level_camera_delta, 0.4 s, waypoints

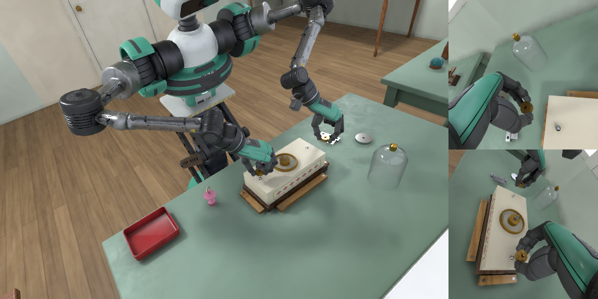R 10 558 549, -1 100 0, 98 1 18, 16, tips 14 30 124, 23 61 125, 6 62 125, -10 43 56, -22 42 51. L 235 575 677, 0 100 0, -94 0 33, 16, tips 15 -27 124, 24 -59 125, 6 -59 125, -10 -43 56, -22 -42 51. Base. Camera 674, -11 64 76, 99 16 0

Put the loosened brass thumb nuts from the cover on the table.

R475508484500543500485t502516495i500492498m500491496r500500500l501499501 L568527516499531500485t501484496i498508497m500506497r500500500l501501501 B500500500
